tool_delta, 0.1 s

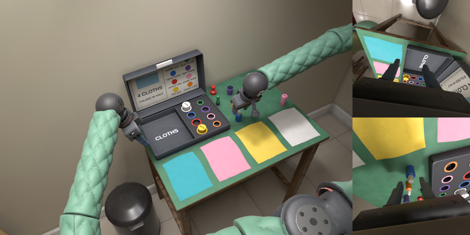R 193 889 843, -14 94 31, -91 0 -41, 43. L -199 804 654, 31 94 14, -41 0 91, 59. Camera 959, -7 73 68, 100 9 0

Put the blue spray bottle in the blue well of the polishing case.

R507500516 L500500500
